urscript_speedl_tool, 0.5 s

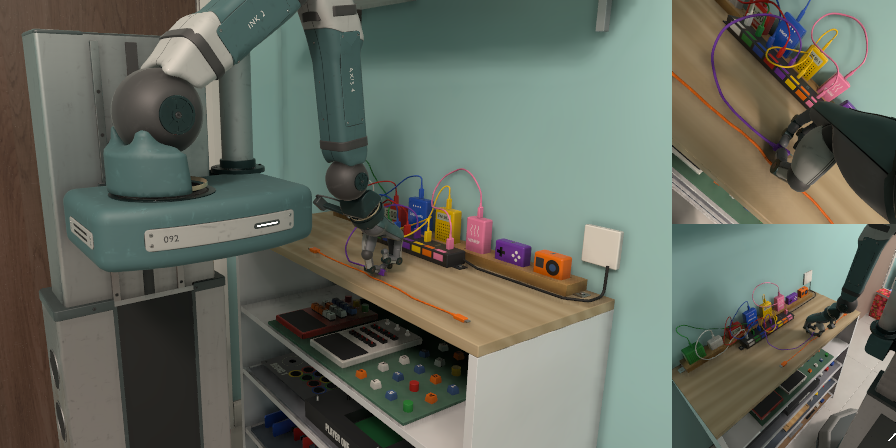R 93 371 1090, -3 100 4, 78 0 63, 0, tips 18 35 106, 21 52 108, 6 44 69. Base. Camera 376, 0 24 97, 100 -1 0

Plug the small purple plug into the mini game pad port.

speedl(in_tool([0.002, -0.001, -0.034, 0.00, 0.00, 0.00]), a=5)
rq_move(255)
set_thumb([0.000, 0.002, -0.001])
set_index([0.000, 0.000, 0.000])
set_middle([0.000, 0.000, -0.008])
set_base([0.000, 0.000, 0.000])
